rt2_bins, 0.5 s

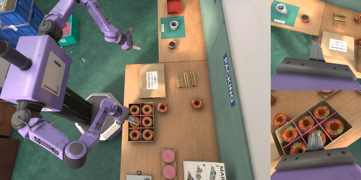R 502 -172 62, 64 -27 -72, -39 -92 0, 4. L 522 286 178, 64 6 -77, 9 -100 0, 0. Base. Camera 703 -369 1165, -17 34 -92, 98 6 -16

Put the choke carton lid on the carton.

0 128 128 139 128 128 128 255 146 116 87 128 139 123 255 128 128 128
